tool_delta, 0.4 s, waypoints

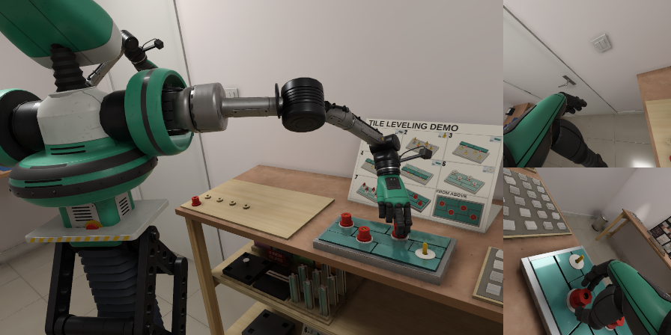R 326 497 806, -1 100 -1, -15 -1 -99, 35, tips 15 22 124, 24 72 125, 6 71 125, -10 39 63, -21 39 58. L -379 118 1344, 0 100 0, -18 0 -98, 96, tips 15 12 123, 21 -106 124, 4 -106 125, -13 -107 122, -28 -104 102. Base. Camera 1412, -4 33 94, 99 13 0

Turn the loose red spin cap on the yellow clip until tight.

R501501500500501395501t500500500i500499500m500500500r500500503l500500502 L500501499500500500500 B500500500
